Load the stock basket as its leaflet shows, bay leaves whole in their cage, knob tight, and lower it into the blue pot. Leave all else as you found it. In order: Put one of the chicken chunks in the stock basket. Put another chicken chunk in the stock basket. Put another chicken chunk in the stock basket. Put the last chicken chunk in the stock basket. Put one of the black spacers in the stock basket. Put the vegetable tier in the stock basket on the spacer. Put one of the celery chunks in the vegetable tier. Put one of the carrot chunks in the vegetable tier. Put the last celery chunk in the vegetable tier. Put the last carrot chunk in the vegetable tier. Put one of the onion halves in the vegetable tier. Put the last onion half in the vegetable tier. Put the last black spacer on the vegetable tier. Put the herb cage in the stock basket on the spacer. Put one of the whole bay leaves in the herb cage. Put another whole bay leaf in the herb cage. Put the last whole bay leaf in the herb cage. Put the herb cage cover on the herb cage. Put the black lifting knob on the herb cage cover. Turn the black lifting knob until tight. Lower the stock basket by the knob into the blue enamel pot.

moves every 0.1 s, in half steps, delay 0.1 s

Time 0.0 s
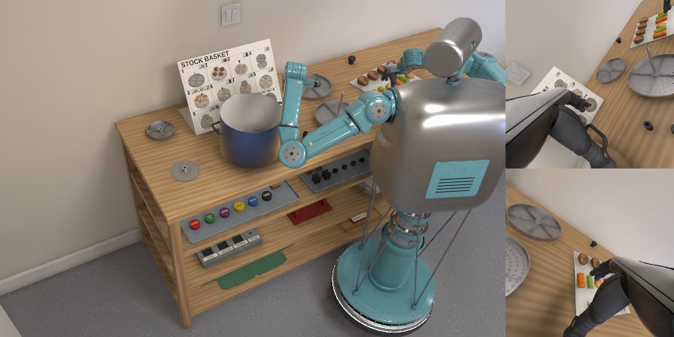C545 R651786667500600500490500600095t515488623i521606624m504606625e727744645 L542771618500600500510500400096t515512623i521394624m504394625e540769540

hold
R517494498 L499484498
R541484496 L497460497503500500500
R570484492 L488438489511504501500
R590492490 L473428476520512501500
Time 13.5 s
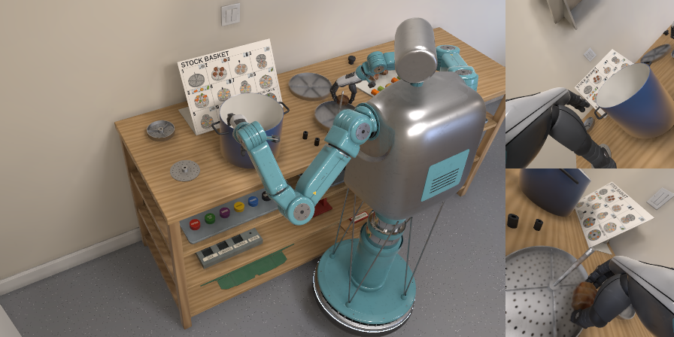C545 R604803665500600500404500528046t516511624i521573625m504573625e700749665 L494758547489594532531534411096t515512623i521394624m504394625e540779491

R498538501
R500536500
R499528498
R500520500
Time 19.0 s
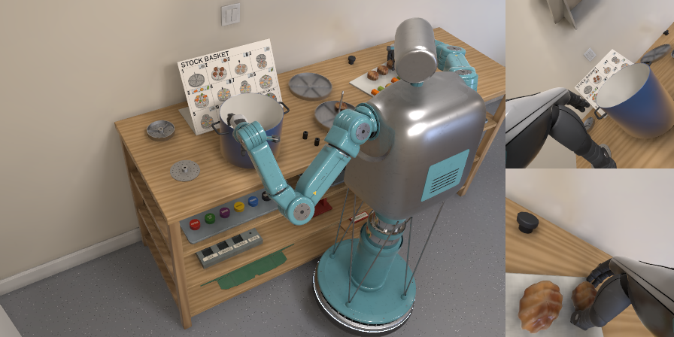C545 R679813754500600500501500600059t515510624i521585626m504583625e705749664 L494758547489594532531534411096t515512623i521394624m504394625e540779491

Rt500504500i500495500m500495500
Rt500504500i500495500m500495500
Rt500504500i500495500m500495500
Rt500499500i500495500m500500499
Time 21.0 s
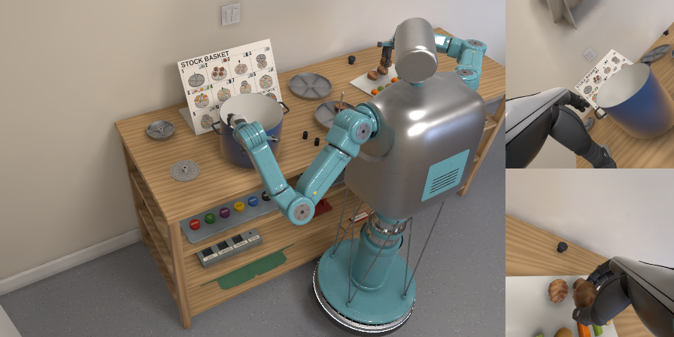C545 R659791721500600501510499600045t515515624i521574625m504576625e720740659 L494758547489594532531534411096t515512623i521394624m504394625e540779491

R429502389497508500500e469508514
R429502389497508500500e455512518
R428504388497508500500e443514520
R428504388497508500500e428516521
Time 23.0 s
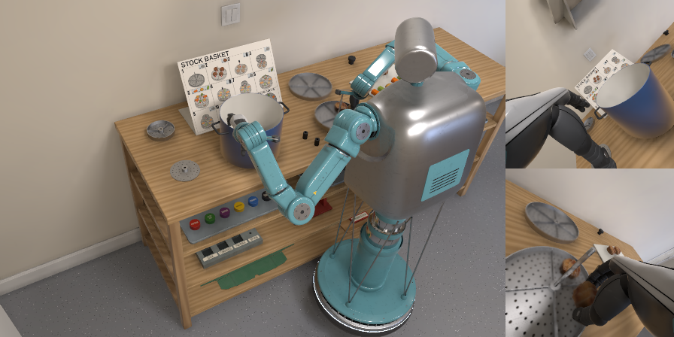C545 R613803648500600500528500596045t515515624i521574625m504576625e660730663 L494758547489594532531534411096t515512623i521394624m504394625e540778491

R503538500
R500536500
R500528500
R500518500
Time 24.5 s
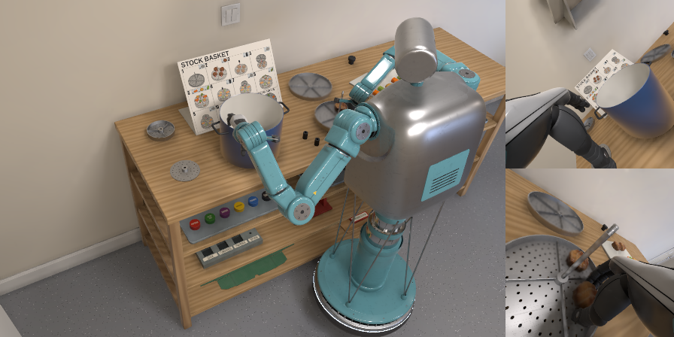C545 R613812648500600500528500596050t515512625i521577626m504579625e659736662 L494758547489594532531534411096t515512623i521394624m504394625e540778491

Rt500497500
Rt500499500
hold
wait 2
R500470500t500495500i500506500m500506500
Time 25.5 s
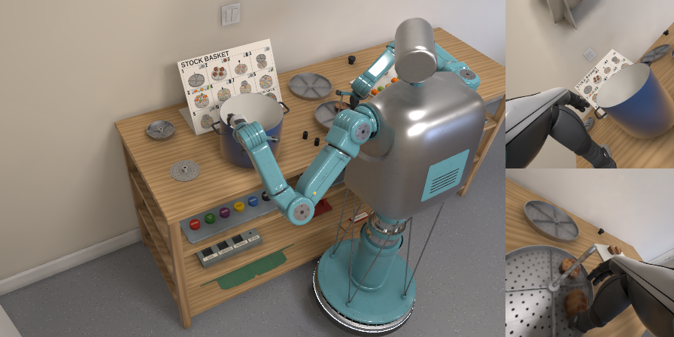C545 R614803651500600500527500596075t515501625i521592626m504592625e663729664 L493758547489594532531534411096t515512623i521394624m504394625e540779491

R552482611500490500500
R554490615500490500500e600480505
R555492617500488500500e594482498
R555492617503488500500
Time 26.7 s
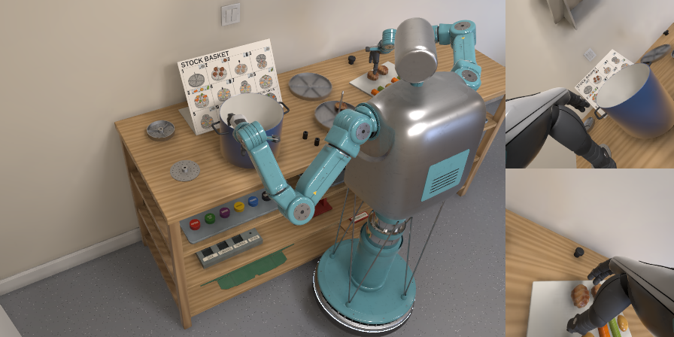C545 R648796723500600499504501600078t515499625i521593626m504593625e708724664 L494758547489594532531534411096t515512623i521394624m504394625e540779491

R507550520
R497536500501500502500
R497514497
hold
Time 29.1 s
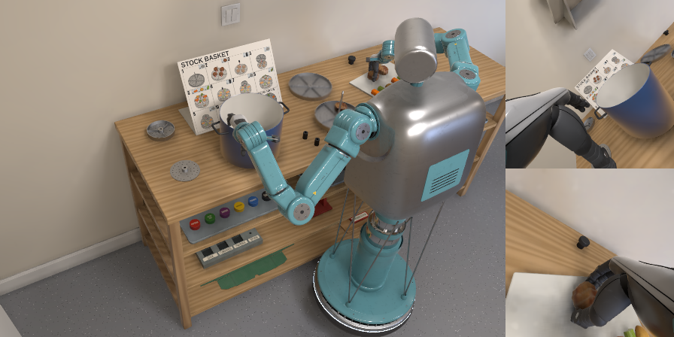C545 R651813730500600500501500600048t515512625i521574626m504575626e704733666 L494758547489594532531534411096t515512623i521394624m504394625e540779491

R474438470500504500500t501512499i499492499m500494499e502462499
R447446443500506500500e490466501
R429464422500508500500e473478505
R421476413500510500500e458482507
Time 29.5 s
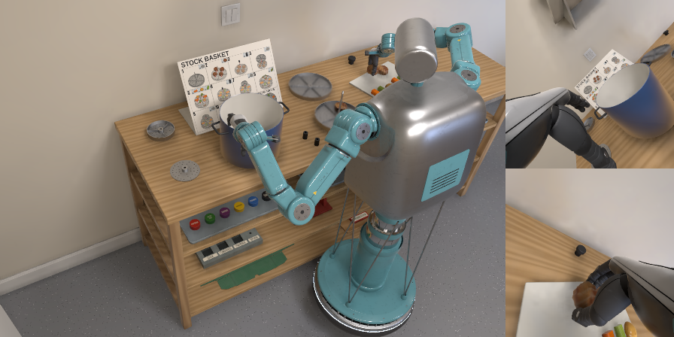C545 R646802724500600500504500600045t515513625i521573625m504574625e705726665 L494758547489594532531534411096t515512623i521394624m504394625e540779491

R418486407499510498500e444488509
R417488408499510498500e433490508
R417490408499510498500e425488505
R417488408500508500500e419492502
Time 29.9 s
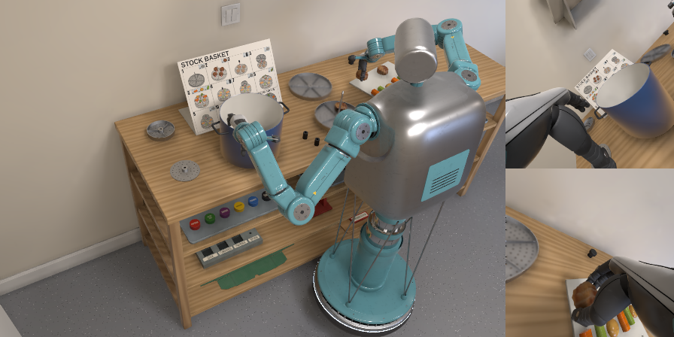C545 R629798705500600501511499599044t516513625i521573625m503574625e694723667 L494758547489594532531534411096t515512623i521394624m504394625e540779491

R418490407500508500500e412496497
R417490408497510500500e407498491
R417488408497510500500e400500484
R417488408500510500500e399502477
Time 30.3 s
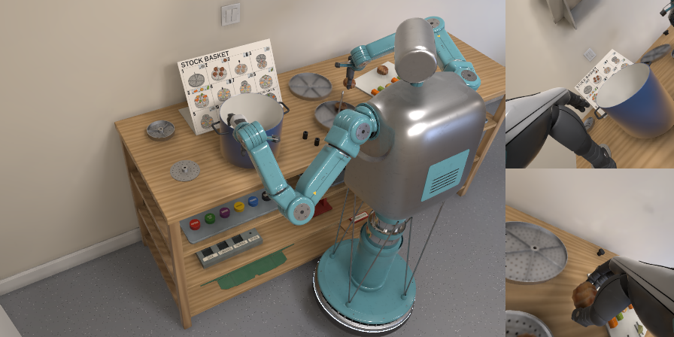C545 R611795685500600500518500598044t516513625i521573625m503574625e675722666 L494758547489594532531534411096t515512623i521394624m504394625e540778491

R418490407500510500500e401504470
R419494411500510500500e402506461
R426510419498508501500
R441528432498506501500
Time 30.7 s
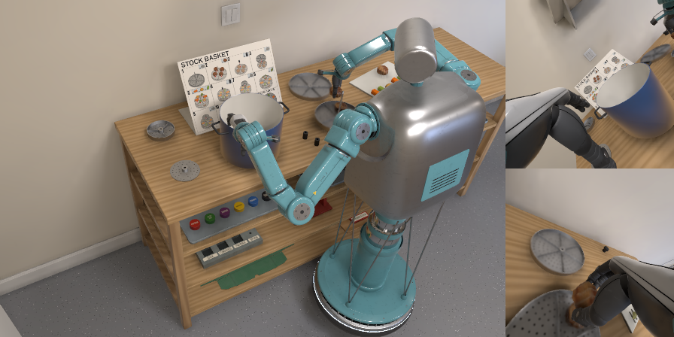C545 R594793665500600501526499597044t516513625i521573625m504574625e654723660 L493758547489594532531534411096t515512623i521394624m504394625e540778491

R466544461
R488550486
R500534500500500500500
hold
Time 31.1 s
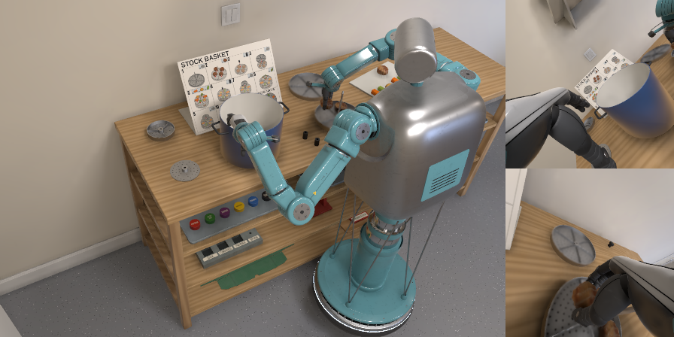C545 R585801656500600500528500596044t516513625i521573625m504574625e643730654 L493758547489594532531534411096t515512623i521394624m504394625e540778491

Rt499512499m501496499
hold
R500502500
R500516500
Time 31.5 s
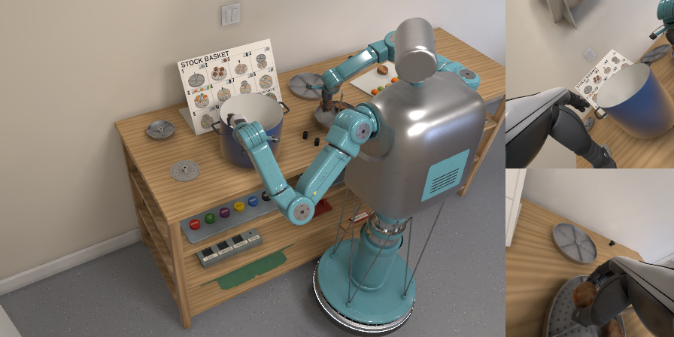C545 R586803656500600500528500596044t515513625i521573625m504574625e643731654 L494758547489594532531534411096t515512623i521394624m504394625e540778491

R503530500
R503536500
R503534500
R500526500
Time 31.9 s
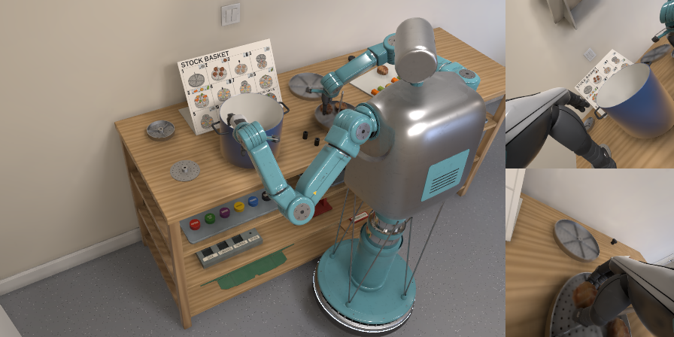C545 R586808656500600500528500596044t514513625i521573625m504574625e643734654 L494758547489594532531534411096t515512623i521394624m504394625e540779491

R500518500t502512499i500494499m500496499
R500510500
hold
hold
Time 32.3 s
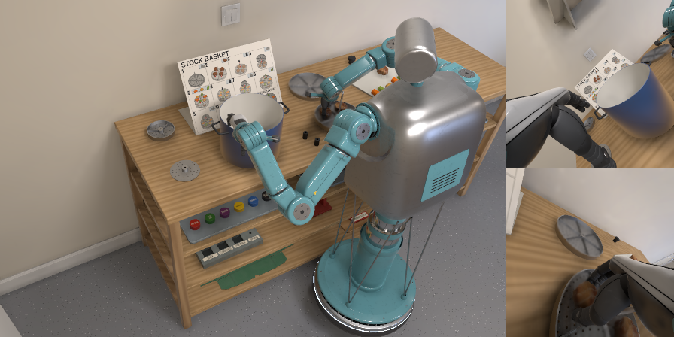C545 R586812656500600500528500596044t515513625i521573625m504574625e642737653 L494758547489594532531534411096t515512623i521394624m504394625e540779491

hold
Rt500506499i500497499m500498499
Rt499500500i500499500m500499500
Rt500499500i500501500m500501500
Rt500499500i500502500m500502500
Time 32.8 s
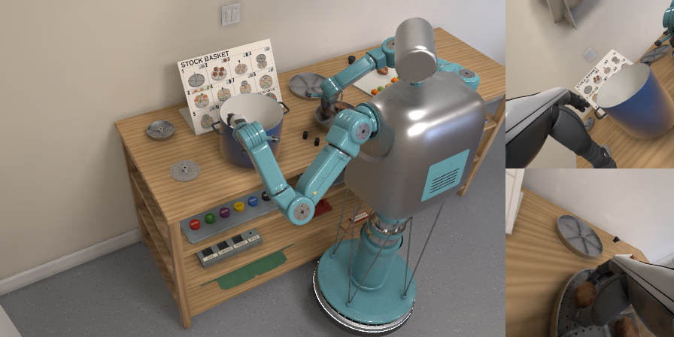C545 R586812656500600500528500596047t515512625i521573625m504574625e642737653 L494758547489594532531534411096t515512623i521394624m504394625e540778491

Rt500499500i500502500m500503500
Rt500498500i500503500m500503500
Rt500495500i500508500m500507500
Rt500497500
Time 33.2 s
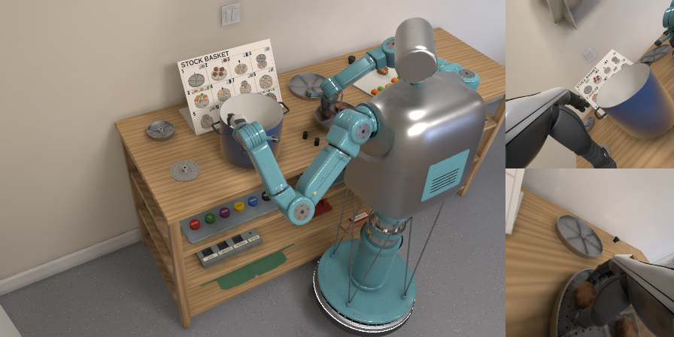C545 R586812656500600500528500596052t515510625i521577626m504578626e642737653 L494758547489594532531534411096t515512623i521394624m504394625e540778491

Rt500501500
hold
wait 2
R500470500t500495500i500506500m500506500
R504440505t500490500i500511500m500510500
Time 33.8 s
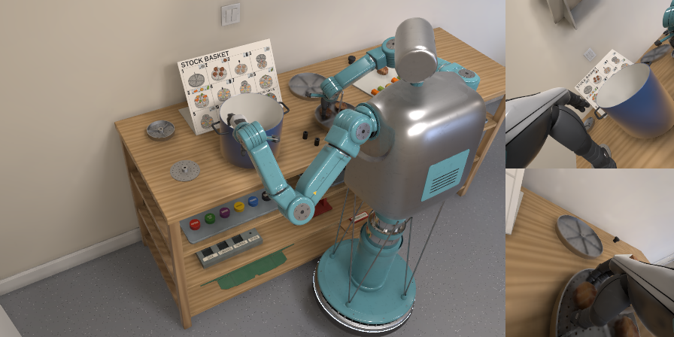C545 R586812656500600500528500596058t515510625i521583625m504583625e642737653 L494758547489594532531534411096t515512623i521394624m504394625e540779491

R526436530500496500500
R554450559500494500500
R574468581500494500500
R584482589500492500500e599472540
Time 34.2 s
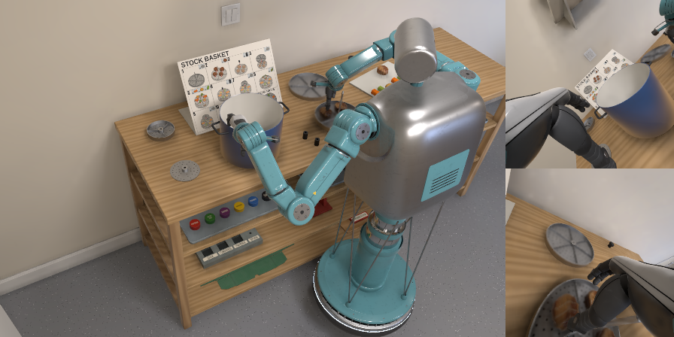C545 R592801662500600500526500597077t515500625i521593626m504593625e651730659 L493758547489594533531534411096t515512623i521394624m504394625e540779491

R586492592500492500500e600476532
R588494594499492498500e605486525
R588494594499492498500e602490517
R588494594500492500500e600488508
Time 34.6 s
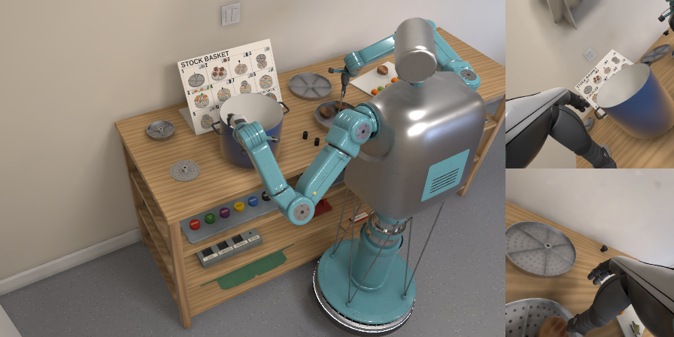C545 R610798682500600500520500598078t515500625i521594625m504593625e673725666 L493758547489594533531534412096t515512623i521394624m504394625e540779491

R586494592500492500500
R586494592502492499500
R586494595502492499500
R586494595500492500500e573500489
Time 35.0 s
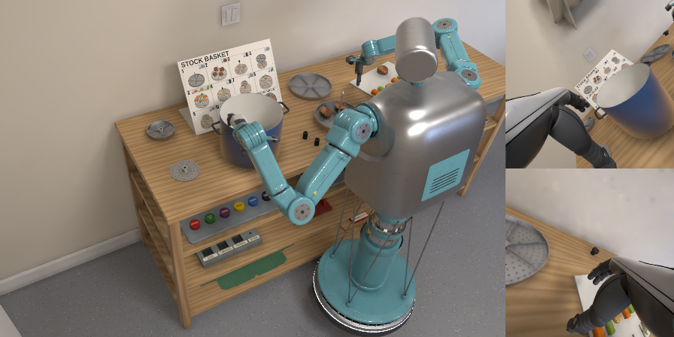C545 R628797702500600500514500599078t515500625i521594625m504593625e693724667 L494758547489594533531534411096t515512623i521394624m504394625e540778491

R588494594501492502500e563498487
R586494592501490502500e555502487
R586494592500490500500e539504490
R585498590502492499500
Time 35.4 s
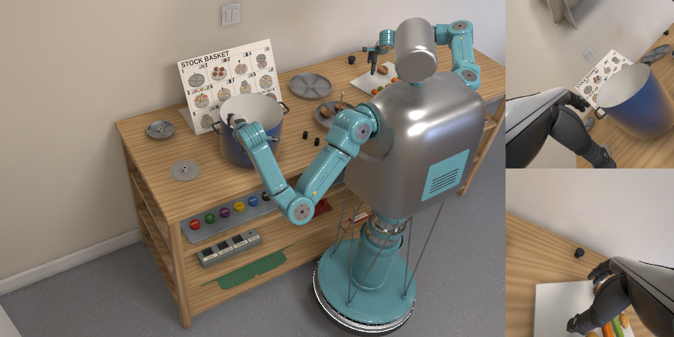C545 R647795722500600500507500600078t515500625i521594625m504593625e707724665 L494758547489594533531534411096t515512623i521394624m504394625e540778491

R578510586503494500500
R569526572501494502500
R541542544500496500500
R513550515502498499500
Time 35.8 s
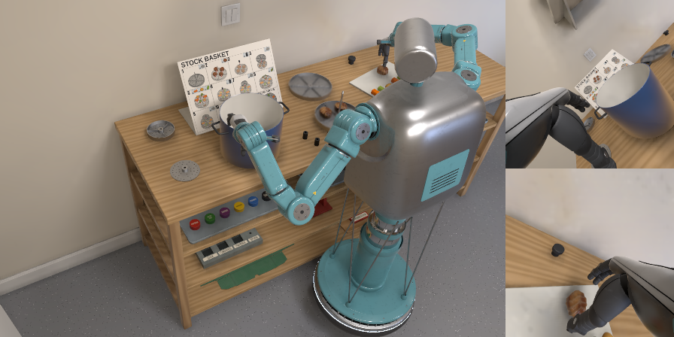C545 R663798740500600500502500600078t515500625i521594625m504593625e710728664 L494758547489594532531534411096t515512623i521394624m504394625e540779491

R498536501
hold
hold
hold
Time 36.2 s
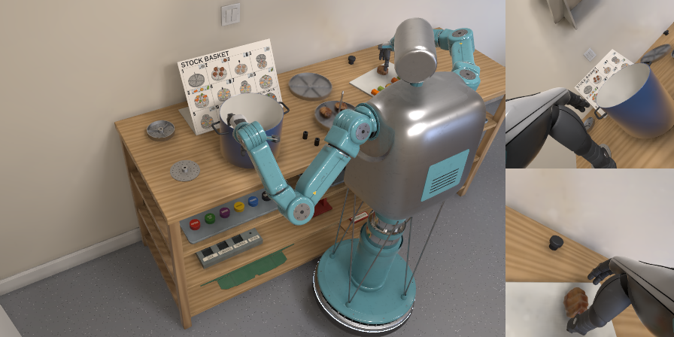C545 R665805742500600500501500600078t515500625i521594625m504593625e709732664 L493758547489594532531534411096t515512623i521394624m504394625e540779491

R500514497t500504500i500495500m500495500
R502528499
R502534499t500504500i500495500m500495500
R500532500t500504500i500495500m500495500e490512504
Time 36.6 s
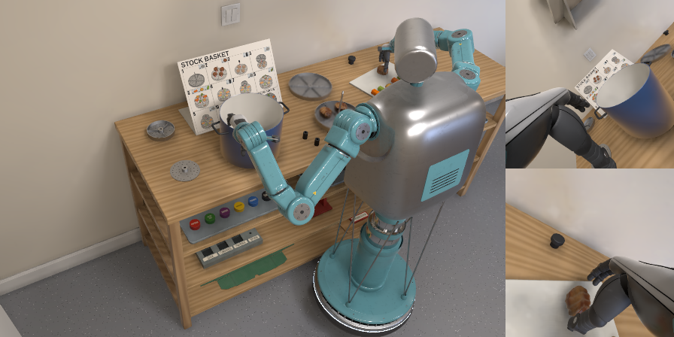C545 R665807742500600500501500600072t515502625i521590625m504589625e709733665 L494758547489594532531534411096t515512623i521394624m504394625e540779491

R500526500t500504500i500495500m500495500e489504502
R500518500t500504500i500495500m500495500e493504501
Rt500504500i500495500m500495500
R500502500t500504500i500495500m500495500
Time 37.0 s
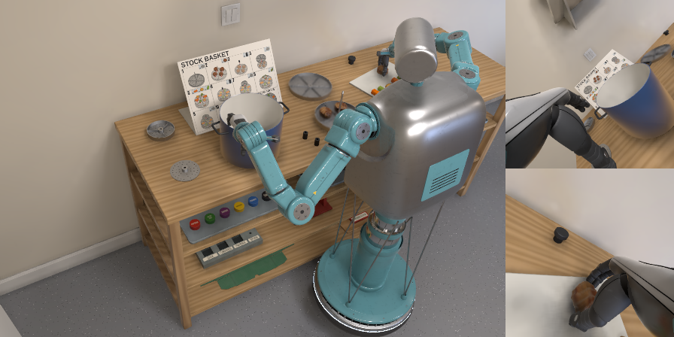C545 R665813742500600500501500600062t516507625i521584625m504584625e707735665 L493758547489594532531534411096t515512623i521394624m504394625e540778491

Rt500504500i500495500m500495500
R500500500t500504500i500495500m500495500
Rt500504500i500495500m500495500
Rt500504500i500495500m500498500
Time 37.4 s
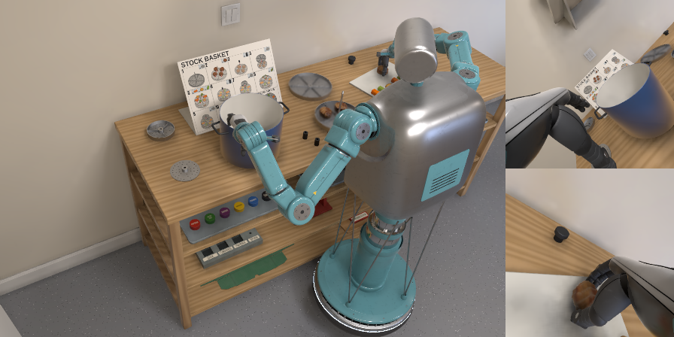C545 R665813742500600500501500600051t516511625i521578625m504578626e707735665 L494758547489594532531534411096t515512623i521394624m504394625e540779491

Rt499499500i500495500m500500499
Rt500503499i500498499m500498499
Rt500508499i500497499m500497499
Rt501513499i499495499m500496499
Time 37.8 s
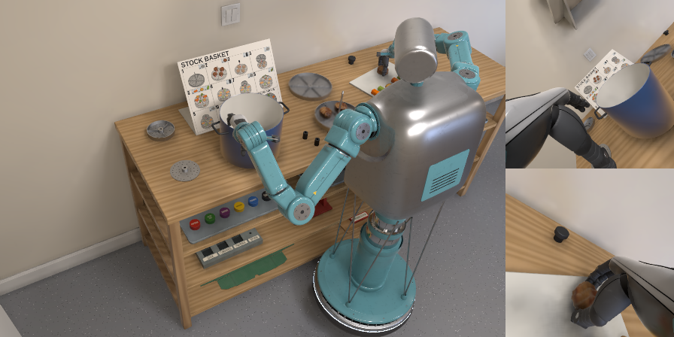C545 R665813742500600500501500600049t515511625i521574625m504576625e707735665 L494758547489594532531534411096t515512623i521394624m504394625e540778491

R500494500t501511499
R500468500t501511499i500493499m500495499
R496440495500498500500m500494499
R478428469500490500500t500510499
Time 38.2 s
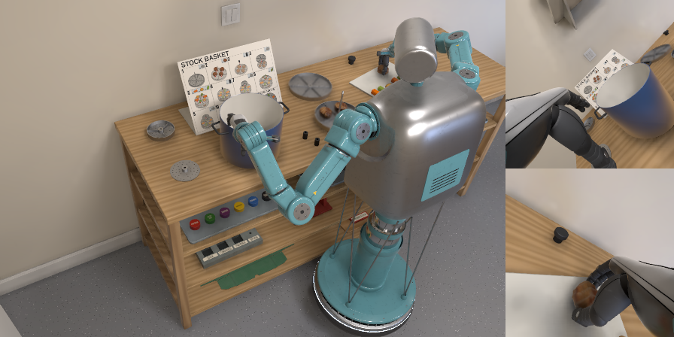C545 R666811742500600500501500600046t516514624i521574625m504575625e708734665 L494758547489594532531534411096t515512623i521394624m504394625e540779491

R459428438500478500500
R443438414500470500500e541464483
R434450404497466500500e534472484
R431458401497464500500e523478487
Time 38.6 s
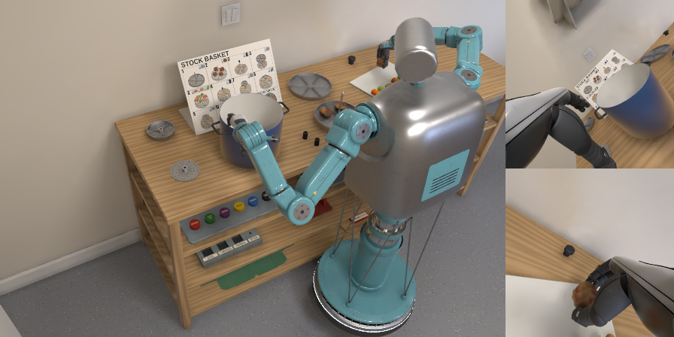C545 R658796731500600501487499599045t516513624i522574625m504574625e716726662 L494758547489594532531534411096t515512623i521394624m504394625e540779491

R431458398497464500500e513478491
R431456398498464501500e508478493
R430458396498462501500e500480497
R431460398499462498500e491482502
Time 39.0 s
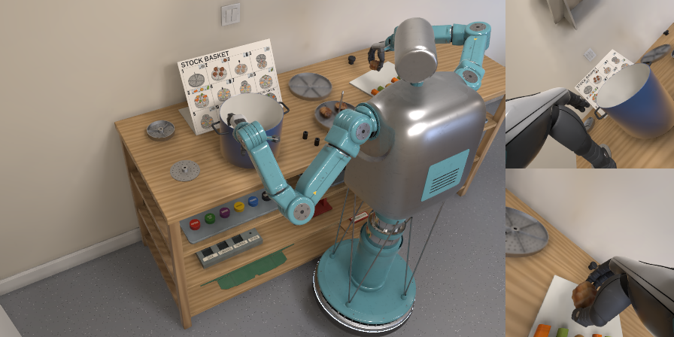C545 R644787709500600501462499593045t516513624i522574625m504574625e719722660 L494757547489594532531534411096t515512623i521394624m504394625e540778491

R430460399499464498500e484476503
R431460398497464500500e471474507
R431458398497464500500e467472508
R430458399498464501500e457470509
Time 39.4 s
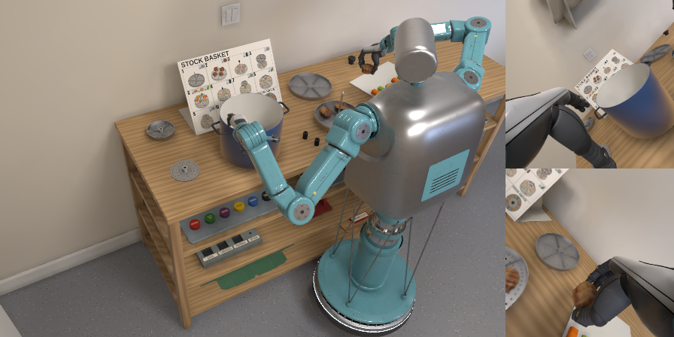C545 R629778687500600501439500579045t516513624i522574625m504574625e716717660 L494758547489594532531534411096t515512623i521394624m504394625e540779491

R431458398500462500500e451468508
R431458398500462500500e446468508
R433460399497464500500e437464504
R431464398497464500500e428464502
